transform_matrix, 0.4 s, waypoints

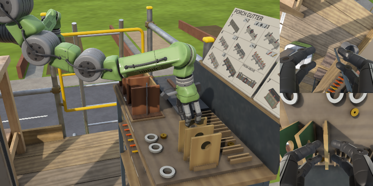R 588 -492 153, 17 -4 -99, 22 98 0, 20, tips 18 -18 146, 18 18 147, -18 18 146, -18 -18 147. L 330 561 133, 0 0 -100, 97 26 0, 46, tips 18 31 146, 18 -31 147, -18 -31 147, -18 31 147. Base. Camera 43 -1216 685, 39 82 -43, 90 -44 -2
right matrix: -0.962 0.216 0.168 0.588 0.213 0.976 -0.036 -0.492 -0.172 0.001 -0.985 0.153; gripper: 0.020; thumb: 0.018 -0.018 0.146; index: 0.018 0.018 0.147; middle: -0.018 0.018 0.146; ring: -0.018 -0.018 0.147
left matrix: -0.261 0.965 0.001 0.330 0.965 0.261 0.001 0.561 0.001 0.001 -1.000 0.133; gripper: 0.046; thumb: 0.018 0.031 0.146; index: 0.018 -0.031 0.147; middle: -0.018 -0.031 0.147; ring: -0.018 0.031 0.147
base: 0.000 0.000 0.000

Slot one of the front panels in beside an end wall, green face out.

right matrix: -0.962 0.215 0.170 0.588 0.212 0.977 -0.038 -0.492 -0.174 0.000 -0.985 0.139; gripper: 0.006; thumb: 0.018 -0.011 0.146; index: 0.018 0.010 0.147; middle: -0.018 0.010 0.146; ring: -0.018 -0.010 0.147
left matrix: -0.261 0.965 0.001 0.330 0.965 0.261 0.000 0.561 0.000 0.001 -1.000 0.133
